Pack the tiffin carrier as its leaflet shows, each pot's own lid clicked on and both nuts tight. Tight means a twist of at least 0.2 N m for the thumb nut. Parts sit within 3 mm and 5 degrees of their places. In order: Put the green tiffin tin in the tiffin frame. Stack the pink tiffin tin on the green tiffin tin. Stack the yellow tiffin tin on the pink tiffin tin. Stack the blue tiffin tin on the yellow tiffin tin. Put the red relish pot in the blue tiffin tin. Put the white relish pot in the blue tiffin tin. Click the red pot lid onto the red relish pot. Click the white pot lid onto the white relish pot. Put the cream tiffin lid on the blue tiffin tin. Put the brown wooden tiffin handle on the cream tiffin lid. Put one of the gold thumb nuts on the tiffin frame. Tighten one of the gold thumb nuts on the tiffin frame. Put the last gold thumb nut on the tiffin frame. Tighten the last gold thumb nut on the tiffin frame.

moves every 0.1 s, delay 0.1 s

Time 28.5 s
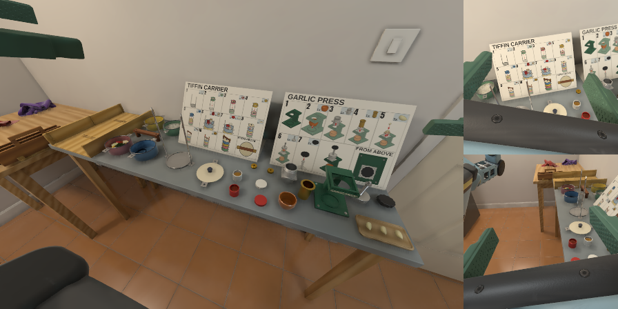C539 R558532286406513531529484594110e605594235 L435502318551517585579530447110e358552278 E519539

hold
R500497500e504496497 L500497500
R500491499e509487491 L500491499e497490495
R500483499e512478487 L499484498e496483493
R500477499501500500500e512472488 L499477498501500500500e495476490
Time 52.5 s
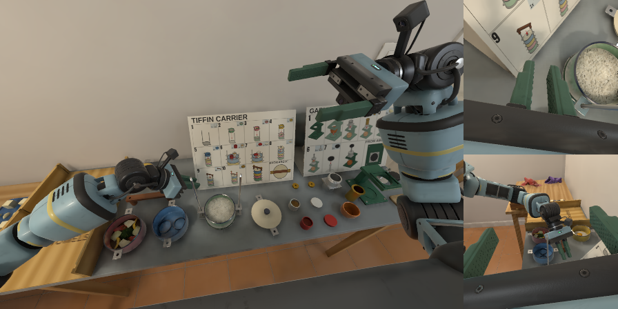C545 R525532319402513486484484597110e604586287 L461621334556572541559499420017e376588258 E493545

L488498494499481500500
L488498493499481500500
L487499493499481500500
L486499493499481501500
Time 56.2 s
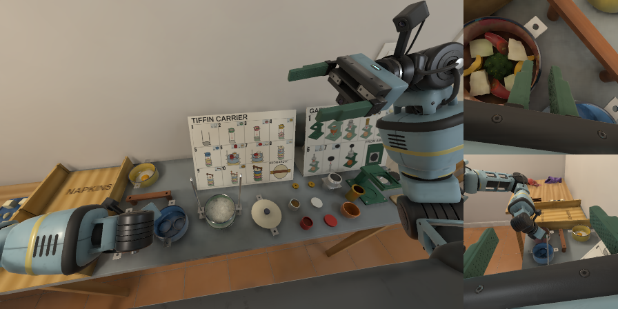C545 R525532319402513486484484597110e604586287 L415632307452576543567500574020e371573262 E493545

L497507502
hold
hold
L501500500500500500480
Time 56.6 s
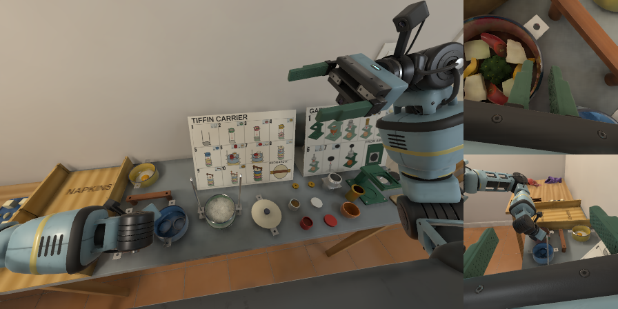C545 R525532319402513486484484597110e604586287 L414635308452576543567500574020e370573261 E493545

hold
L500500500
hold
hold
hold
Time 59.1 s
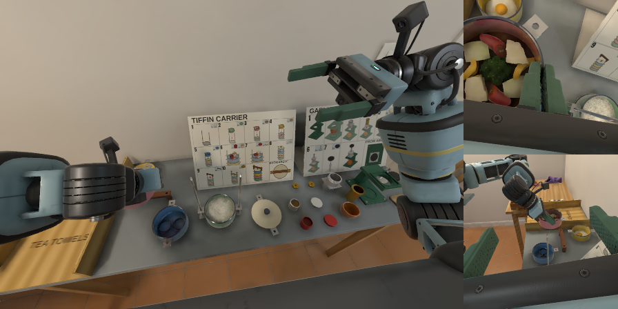C545 R525532319402513486484484597110e604586287 L437592318487577563598500520004e370548267 E493545

L522478505500518500500e500489500
L522478505501518500500e501487500
L523480503500518500500
L525479502500518500500
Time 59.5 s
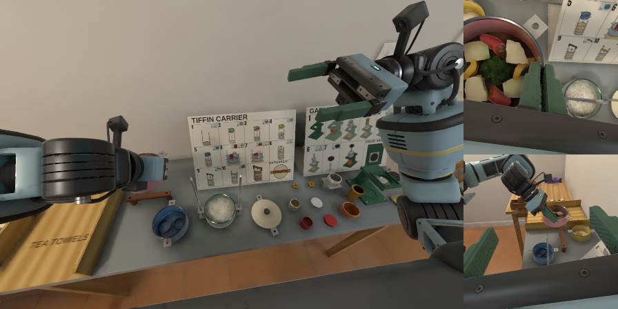C545 R525532319402513486484484597110e604586287 L447582321505576564600500493004e370543267 E493545

L528480501500518501500
L533480499500518501500
L537481497500519500500
L538486493501519500500e515492513
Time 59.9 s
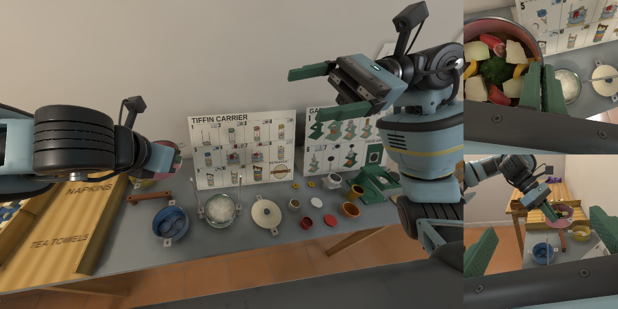C545 R525532319402513486484484597110e604586287 L460574321522577560594500465004e373538270 E493545

L538491490501518500500e514493513
L538495487500518500500e516496514
L537498486500518500500e517499514
L537499485500518500500e517500514
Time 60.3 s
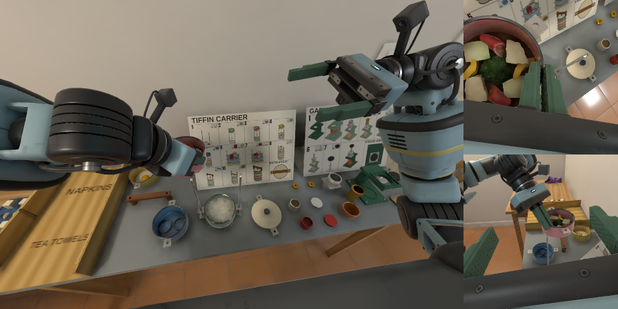C545 R525532319402513486484484597110e604586287 L477570316538577552581500441004e380536276 E493545

L535501485500518500500e517502513
L528509488500514500500e513506511
L519519492501509500500e511512509
L510528495501505500500e504517505
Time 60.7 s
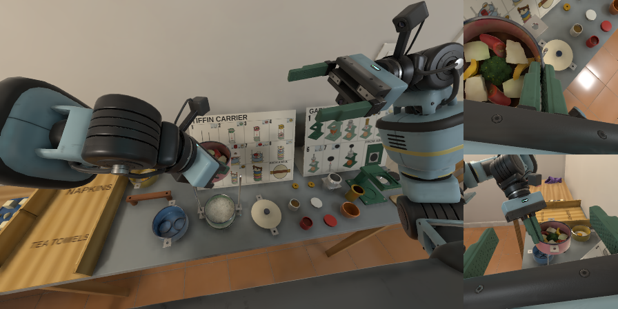C545 R525532319402513486484484597110e604586287 L490572311548577542566500425004e387537282 E493545

L504529497e500517502
L500519499
hold
hold
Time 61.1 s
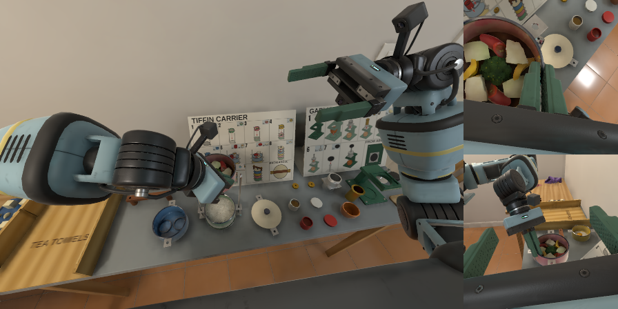C545 R525533319402513486484484597110e604586287 L493583310550576540563500422004e389544283 E493545

hold
L500501493
L501503488
L501503490
L501502497
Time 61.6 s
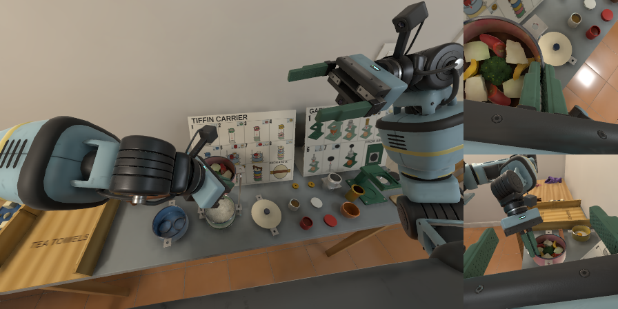C545 R525533319402513486484484597110e604586287 L493584307550576540563500422004e389545283 E493545

L500502500
L500502500
L499504500
L500506500
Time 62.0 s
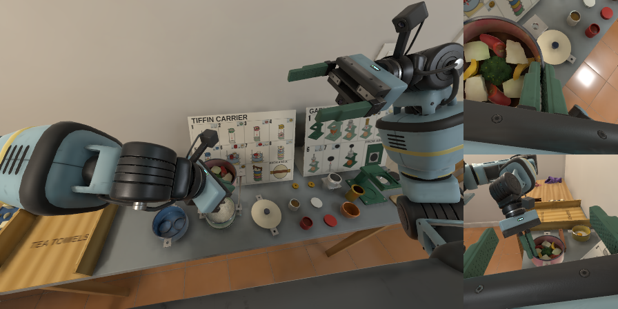C545 R525533319402513486484484597110e604586287 L493585306550576540563500422004e389545283 E493545

L500506500
L500505500
L500503500
hold
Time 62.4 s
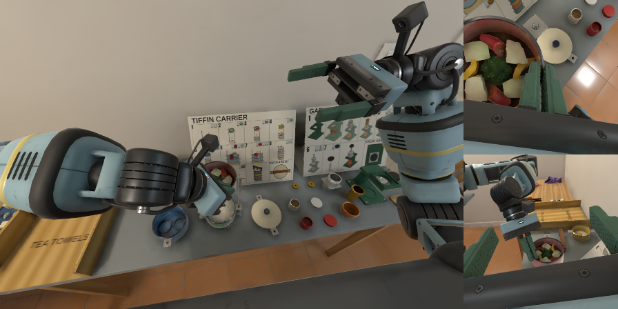C545 R525533319402513486484484597110e604586287 L493588306550577540563500422004e389547283 E493545

hold
hold
L499505500
L499512500
L500525499500501500500e499514499
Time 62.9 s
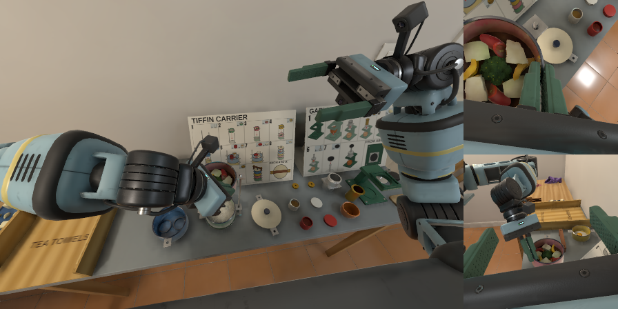C545 R525532319402513486484484597110e604586287 L493589307550576540563500422004e389548283 E493545

L500536499e500521499
L500542500e501528498
L500542500e501530496
L500542499e502528495
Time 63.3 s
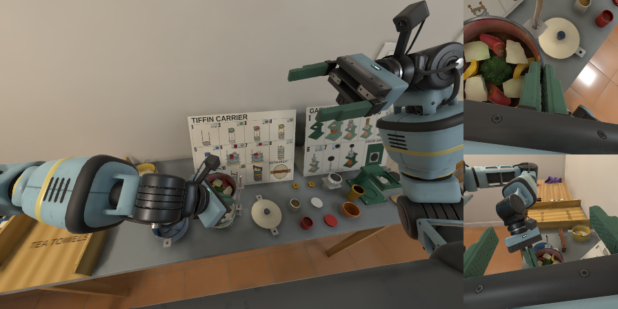C545 R525532319402513486484484597110e604586287 L493601306551577540562500421004e389557283 E493545

L500540499e502526495
L500525499e501516497
hold
hold
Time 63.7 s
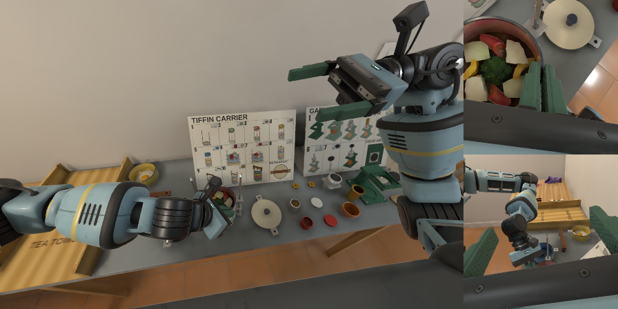C545 R525532319402513486484484597110e604586287 L493619306551577540562500422004e389568281 E493545

hold
L499504500
L499508500501499500500
L499509500
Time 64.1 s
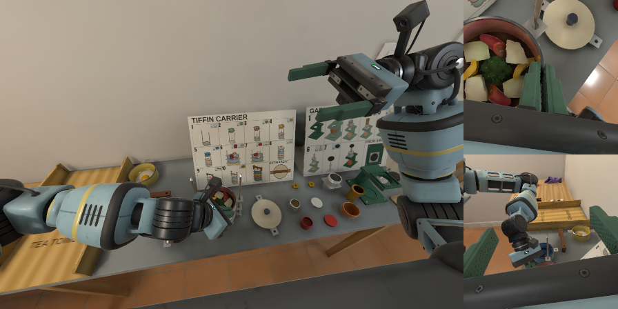C545 R525532319402513486484484597110e604586287 L493620306551577540562500422004e389568281 E493545

L500506500
hold
L500500500
hold
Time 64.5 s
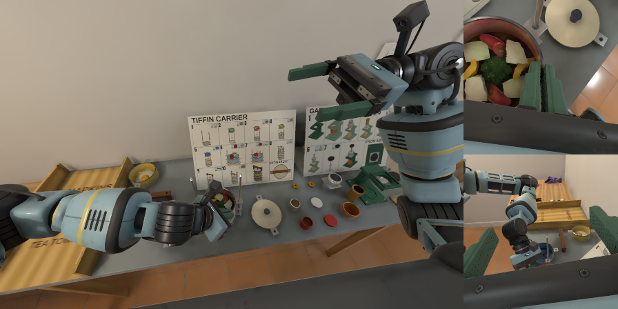C545 R525532319402513486484484597110e604586287 L493623307550576541563500422004e390571280 E493545

hold
L500500500500500500513
hold
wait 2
L497496498
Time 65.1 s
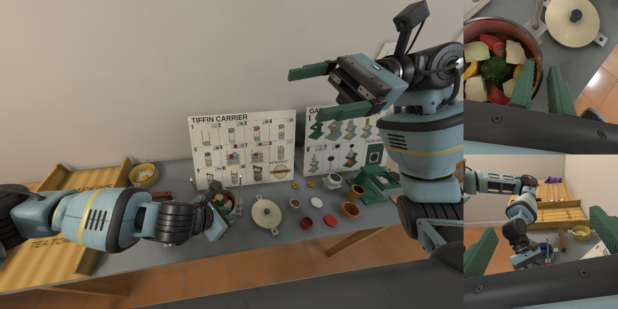C545 R525532319402513486484484597110e604586287 L493623307550576541563500422017e390571280 E493545

L492487494
L485477492500498500500
L477471492500495499500e479480490
L469472496500490500500
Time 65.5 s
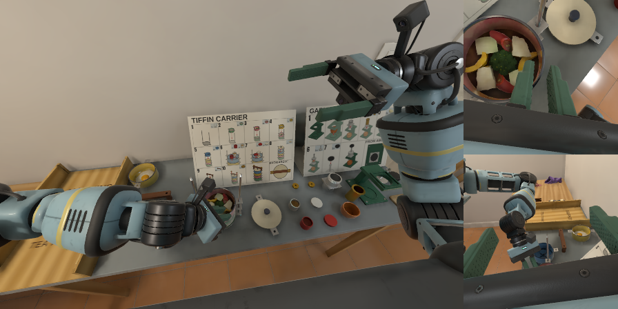C545 R525532319402513486484484597110e604586287 L488616304549576542565500424017e386568278 E493545

L465478502501485500500
L463484506501482500500
L463486508501481500500e482492484
L462487512501481500500e483492484
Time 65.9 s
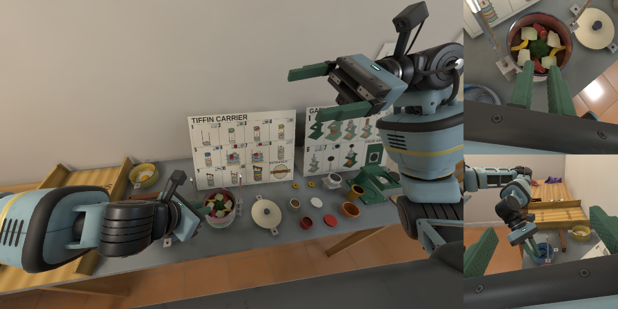C545 R525532319402513486484484597110e604586287 L473607305539576553580501440017e376562272 E493545

L461491517501481501500e484493485
L463496521501481501500e488496488
L466498524502481500500e493498491
L471501524502481500500e497501496
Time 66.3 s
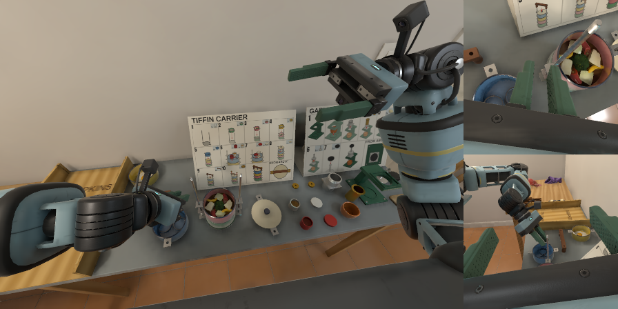C545 R525532319402513486484484597110e604586287 L457603312522575563594502465017e369559265 E493545

L475503523501481500500e502503502
L477504522501481500500e505504505
L477505523502481501500
L477506525502481501500
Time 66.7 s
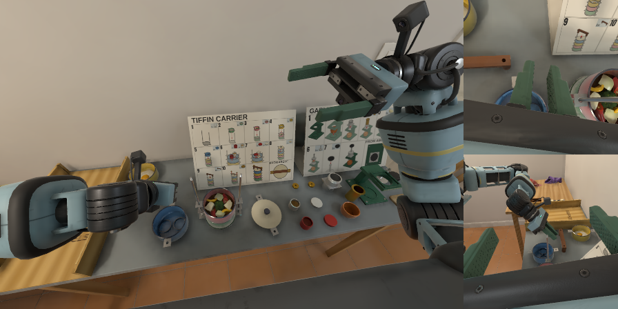C545 R525532319402513486484484597110e604586287 L445604322503573568600502493017e369560265 E493545

L476508527501481500500
L476508528501481500500
L477509528502481500500e510503510
L477509529502482500503
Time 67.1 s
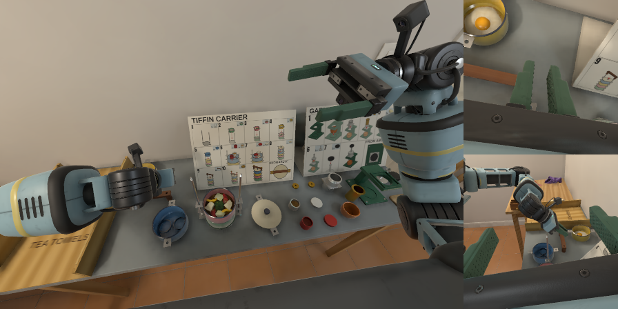C545 R525532319402513486484484597110e604586287 L436607333486572568598502519017e373563268 E493545

L476509530501481501500
L476510529501481501500
L477510529502481500500
L477510529502482500500
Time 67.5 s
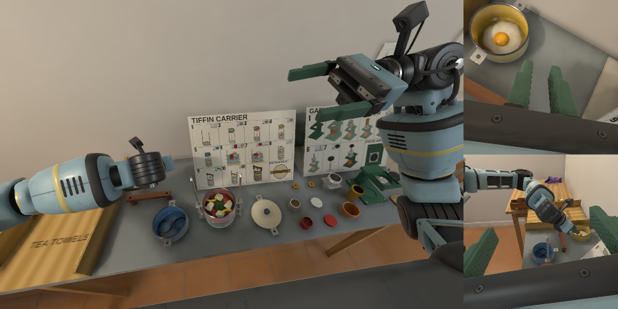C545 R525532319402513486484484597110e604586287 L425612346467571562589502546020e378565273 E493545

L477511528501481500500
L478515526501484500500
L480522524501490500500
L485521517501495500500
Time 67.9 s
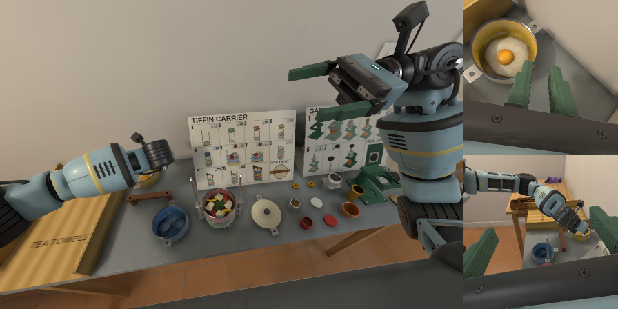C545 R525532319402513486484484597110e604586287 L415617358451570552573500568020e386569278 E493545

L493511507
hold
hold
hold
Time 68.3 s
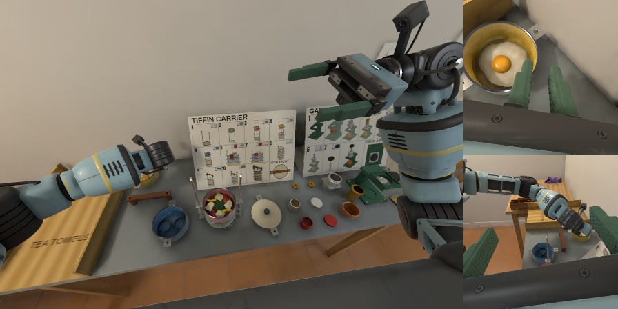C545 R525532319402513486484484597110e604586287 L411622362449570551570500571020e388571279 E493545

hold
L495511505e502500501
L490520509
L489522509
L490520508
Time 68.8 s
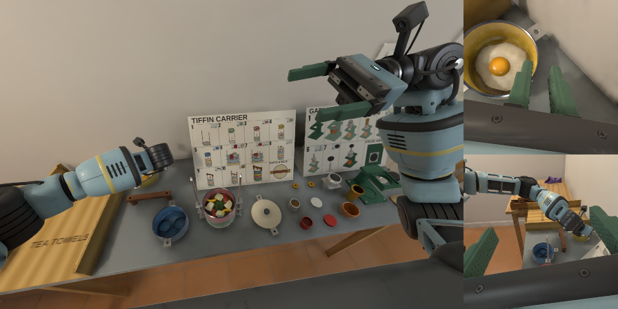C545 R525532319402513486484484597110e604586287 L409627364449569551570500571020e389572279 E493545

L492516507500499500500
L494512505
L498507503500500500500
hold
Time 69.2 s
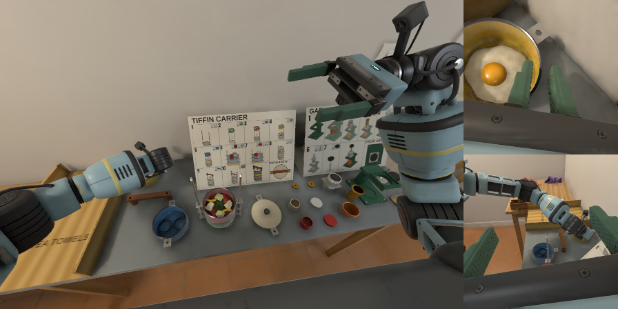C545 R525532319402513486484484597110e604586287 L406634367448570550569500572020e391575279 E493545

L500500500
L499500499500500500480
hold
L500500500
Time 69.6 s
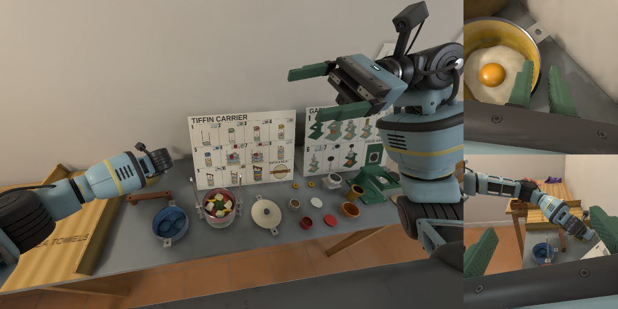C545 R525532319402513486484484597110e604586287 L405635367449570550570500572012e392575279 E493545

hold
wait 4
L501500500
hold
hold
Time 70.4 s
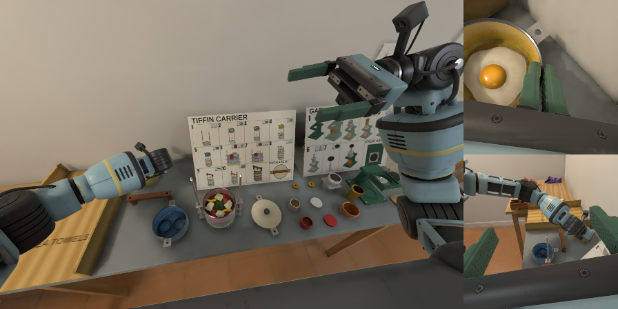C545 R525532319402513486484484597110e604586287 L405635367449570550570500572005e392575279 E493545

hold
L500494500
L500485500
L499469501
L500460500
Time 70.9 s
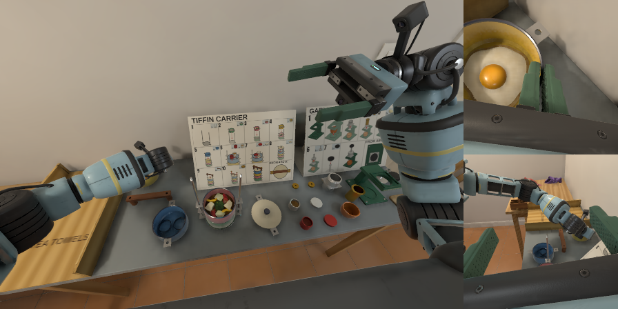C545 R525532319402513486484484597110e604586287 L406633367449570550570500572005e391574279 E493545

L500470500
hold
hold
hold
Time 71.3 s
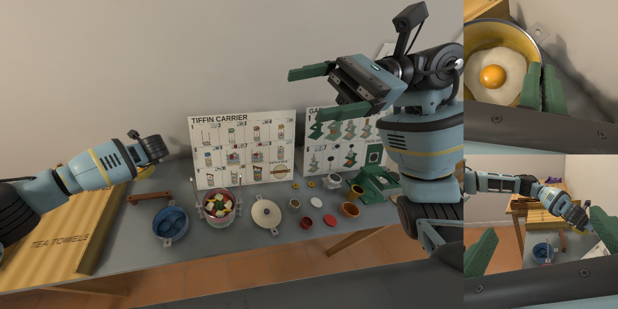C545 R525532319402513486484484597110e604586287 L406621367449570550570500572005e388569280 E493545

L516488494500508501500
L532477487500516501500
L538472484500519500500e487485495
L538473484499519500500
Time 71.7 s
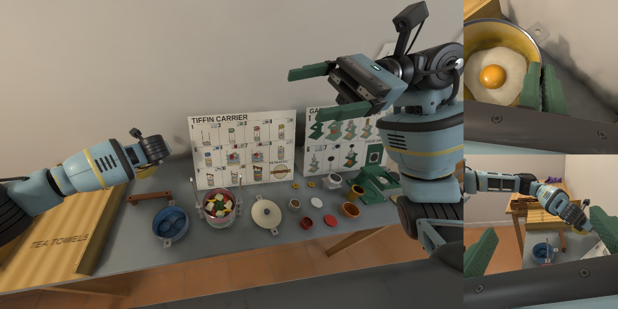C545 R525532319402513486484484597110e604586287 L413616365455569556578500563005e386568278 E493545

L538472484499519500500
L539472484500519500500
L539473483500519500500
L539473483500519500500
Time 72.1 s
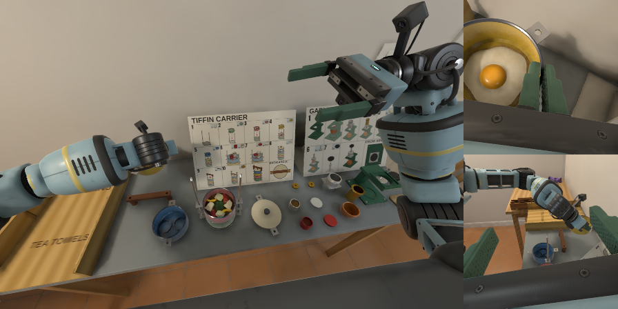C545 R525532319402513486484484597110e604586287 L429604358472569566592500539005e382562277 E493545

L538473484500519500500e497485501
L538473484500519500500e499484502
L538474483499519500500e501486503
L537474482499519500500e502487503
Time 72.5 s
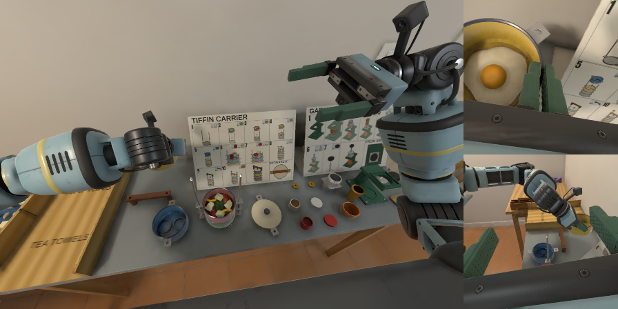C545 R525532319402513486484484597110e604586287 L446593350492569572599500511005e381556277 E493545

L536476482500519500500e502488503
L534477483500519500500e502489503
L532480483500519500500e501490502
L530481482500519500500e500490501
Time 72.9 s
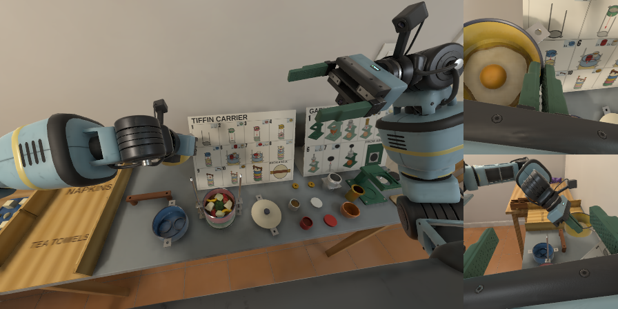C545 R525532319402513486484484597110e604586287 L462582343513570570598500482005e382551279 E493545

L530482480500518500500e504491503
L531483477500517500500e505491504
L534483471500516500500e507489506
L537485464500517500500e511491508
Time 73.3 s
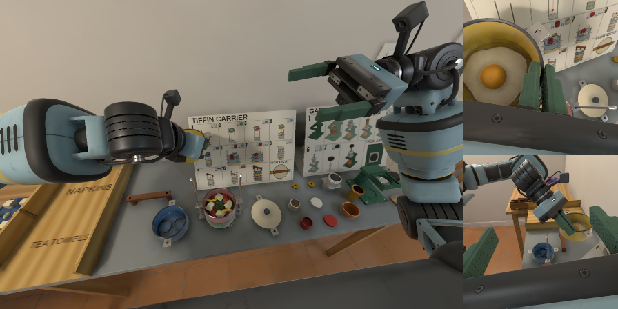C545 R525532319402513486484484597110e604586287 L475575334532570564590500456005e384547280 E493545

L534491460500518500500e508494506
L528497460500518500500
L520508467500514500500
L515520475500510499500
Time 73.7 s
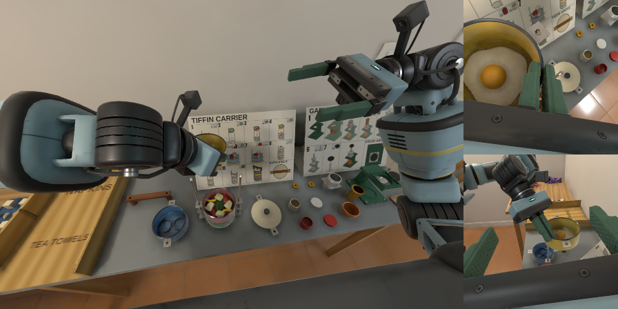C545 R525532319402513486484484597110e604586287 L490571317547570554575500434005e388544283 E493545

L508529487500506499500
L503530495
L499520499
L499507500
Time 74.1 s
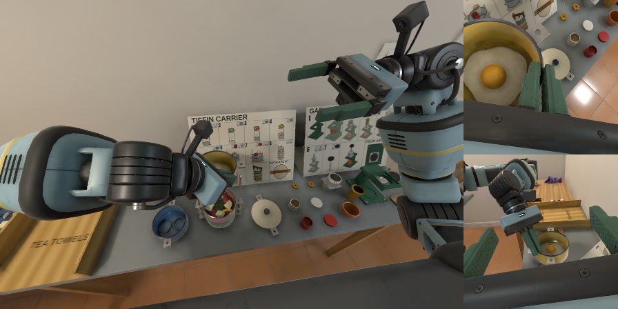C545 R525532319402513486484484597110e604586287 L494582310553569548568499427005e389553283 E493545

Le500496500
hold
hold
L500500495500500501500
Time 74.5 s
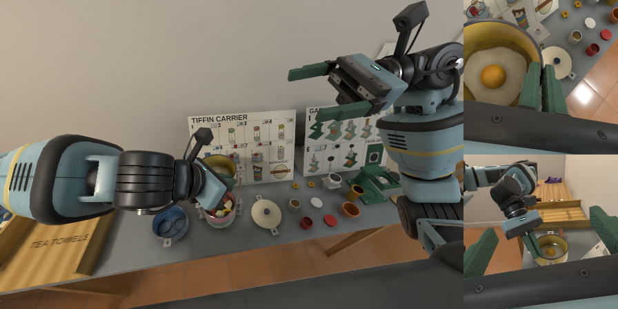C545 R525532319402513486484484597110e604586287 L494584310553569549568499427005e388553283 E493545

L500501490
L501502491500500501500
L500503497
L500503500
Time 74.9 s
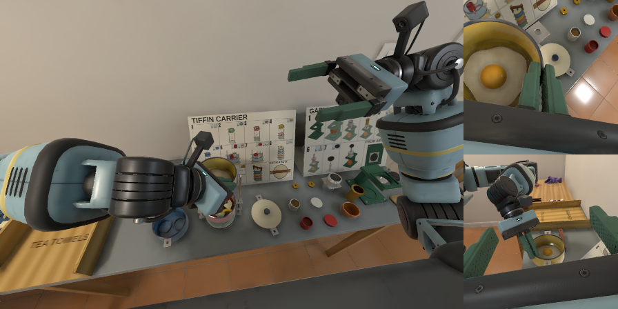C545 R525532319402513486484484597110e604586287 L494584308553570548568499427005e389553283 E493545

L500503500
L500504500
L500505500
L500506500
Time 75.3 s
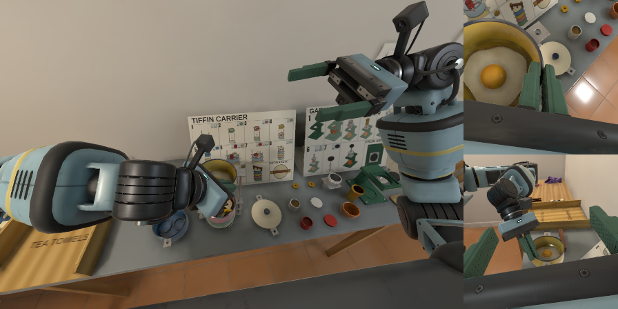C545 R525532319402513486484484597110e604586287 L494585307552570548568499427005e389554283 E493545

L500506500
L500504499
hold
hold
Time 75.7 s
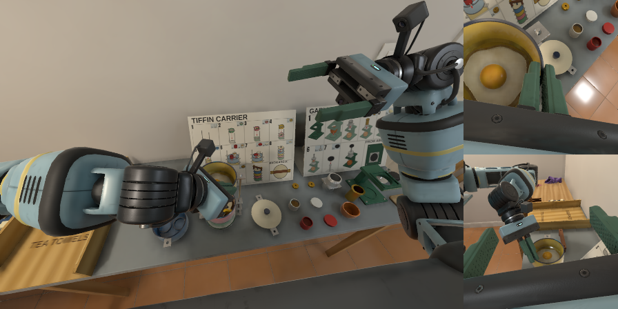C545 R525532319402513486484484597110e604586287 L494588307552570548568499427005e389556283 E493545

hold
L499505500
L499512500501500500500
L500523500e499515497
